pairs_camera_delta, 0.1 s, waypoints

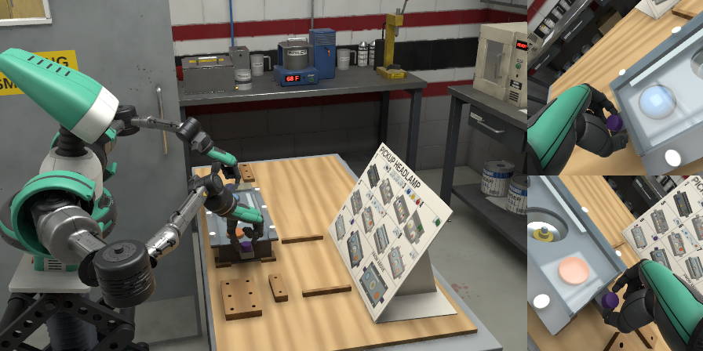R -45 173 1327, 4 91 41, 84 -25 48, 18, tips 15 24 124, 15 70 125, 7 44 74, -10 41 66, -21 39 60. L -117 34 1657, 4 92 40, -99 10 -13, 20, tips 15 -24 124, 15 -74 126, 6 -44 74, -10 -40 66, -21 -39 60. Base. Camera 773, -3 -92 -40

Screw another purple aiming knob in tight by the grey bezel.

R: position x=-1 y=+0 z=+1 rotation rx=+0.2 ry=+0.3 rz=+0.1 grip=-1 thumb thumb_x=+0 thumb_y=+0 thumb_z=+0 index index_x=+0 index_y=+0 index_z=+0 middle middle_x=+0 middle_y=+0 middle_z=-1 ring ring_x=+0 ring_y=+0 ring_z=-1 little little_x=+0 little_y=+0 little_z=+0 | L: position x=+7 y=-4 z=+8 rotation rx=-0.8 ry=-19.9 rz=-8.6 grip=-4 thumb thumb_x=+0 thumb_y=+0 thumb_z=+0 index index_x=+0 index_y=+8 index_z=-2 middle middle_x=+0 middle_y=+0 middle_z=+0 ring ring_x=+0 ring_y=+0 ring_z=+0 little little_x=+0 little_y=+0 little_z=-1 | base forward=-1 left=-1 turn_left=+0.0
